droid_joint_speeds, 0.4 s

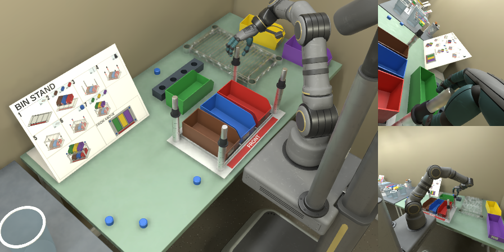R joints 38 31 -4 86 52 82 -118, 470 -161 191, 12 21 -97, 49 84 24, 42, tips 13 12 105, 18 67 106, 4 66 106. Torso joints 580. Base. Camera -201 884 1146, 44 -51 -74, -75 -66 1

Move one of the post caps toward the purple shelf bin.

[-0.14, -0.17, -0.01, -0.41, 0.01, 0.06, 0.88, 0.47, 0.000, 0.000, 0.000, 0.000, 0.000, 0.000, 0.000, 0.000, 0.000, 0.000, 0.000, 0.000, 0.000]
